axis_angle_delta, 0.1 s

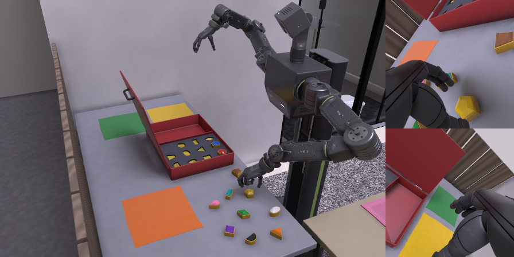R 352 -380 438, 0 0 -100, 100 0 0, 81, tips 13 -10 103, 18 89 104, 3 89 105, -11 90 102, -24 88 86. L 360 268 58, 0 -1 -100, -90 43 0, 54, tips 12 -6 105, 20 -73 105, 5 -73 105, -9 -33 56, -18 -33 49. Base. Camera 860 1223 951, -22 -83 -51, -96 27 -2

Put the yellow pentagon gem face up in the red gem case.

right position: 0.0 0.0 0.0
left position: 0.0 0.1 -0.1; rotation: 0.90 0.14 0.41 0.1; gripper: 5.4; thumb: 0.0 0.0 0.0; index: 0.0 0.1 0.0; middle: 0.0 0.0 0.0; ring: 0.0 0.0 0.0; little: 0.0 0.0 -0.1
base: 0.0 0.0 0.0
